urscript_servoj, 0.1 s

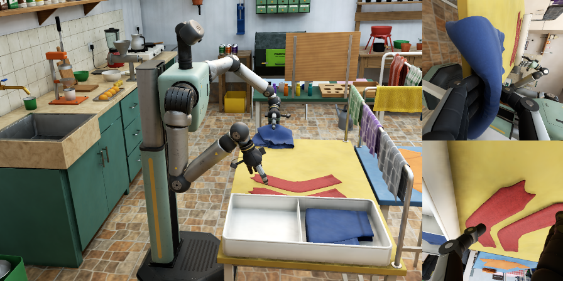R joints -7 7 3 144 21 -114 -129, 422 -282 84, 42 2 -91, -33 94 -13, 106, tips 0 -21 144, 23 103 128, 0 103 129, -23 104 128. L joints 101 73 -143 78 -20 75 -149, 450 399 56, 1 -91 -41, 0 -41 91, 5, tips 0 12 145, 23 -8 145, 0 -10 147, -23 -8 146. Torso joints 685. Base. Camera 478 -1783 869, -16 91 -37, 99 16 -4
servoj([-0.1167, 0.1168, 0.0551, 2.5123, 0.3650, -1.9892, -2.2538]) # right
rq_move(41) # right
set_thumb([0.000, -0.021, 0.144]) # right
set_index([0.023, 0.103, 0.128]) # right
set_middle([0.000, 0.103, 0.129]) # right
set_ring([-0.023, 0.104, 0.128]) # right
servoj([1.7624, 1.2790, -2.5006, 1.3639, -0.3452, 1.3003, -2.6006]) # left
rq_move(245) # left
set_thumb([0.000, 0.012, 0.145]) # left
set_index([0.023, -0.008, 0.145]) # left
set_middle([0.000, -0.010, 0.147]) # left
set_ring([-0.023, -0.008, 0.146]) # left
set_torso([0.685])
set_base([0.000, 0.000, 0.0000])

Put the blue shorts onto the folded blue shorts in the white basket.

servoj([-0.1159, 0.1171, 0.0550, 2.5126, 0.3648, -1.9903, -2.2535]) # right
rq_move(40) # right
set_thumb([0.000, -0.022, 0.144]) # right
set_index([0.023, 0.102, 0.129]) # right
set_middle([0.000, 0.105, 0.127]) # right
set_ring([-0.023, 0.103, 0.129]) # right
servoj([1.8774, 1.3066, -2.5057, 1.4390, -0.5424, 1.2179, -2.6897]) # left
rq_move(255) # left
set_thumb([0.000, 0.003, 0.141]) # left
set_index([0.023, -0.006, 0.145]) # left
set_middle([0.000, -0.003, 0.144]) # left
set_ring([-0.023, -0.006, 0.145]) # left
set_base([0.000, 0.000, 0.0003])
